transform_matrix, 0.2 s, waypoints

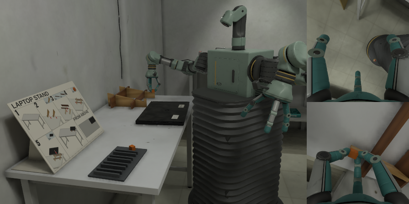R 120 -721 816, 15 12 -98, 71 -70 2, 9, tips 0 -29 144, 5 2 147, -4 2 147. L 305 388 921, 31 -15 -94, 16 -97 20, 142, tips 0 82 147, 70 -41 147, -71 -41 146. Base. Camera 1040 931 1245, -47 -84 -27, -86 50 -5
right matrix: 0.686 0.713 0.147 0.120 0.703 -0.701 0.118 -0.721 0.187 0.022 -0.982 0.816; gripper: 0.009; thumb: 0.000 -0.029 0.144; index: 0.005 0.002 0.147; middle: -0.004 0.002 0.147
left matrix: 0.939 0.156 0.307 0.305 0.209 -0.967 -0.146 0.388 0.274 0.202 -0.940 0.921; gripper: 0.142; thumb: 0.000 0.082 0.147; index: 0.070 -0.041 0.147; middle: -0.071 -0.041 0.146
base: 0.000 0.000 0.000

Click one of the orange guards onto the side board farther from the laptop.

right matrix: 0.687 0.712 0.145 0.120 0.703 -0.702 0.117 -0.720 0.185 0.022 -0.982 0.812; gripper: 0.021; thumb: 0.000 -0.007 0.136; index: -0.014 -0.008 0.126; middle: 0.014 -0.008 0.126
left matrix: 0.939 0.157 0.306 0.305 0.209 -0.967 -0.148 0.389 0.273 0.203 -0.940 0.920; index: 0.071 -0.041 0.147
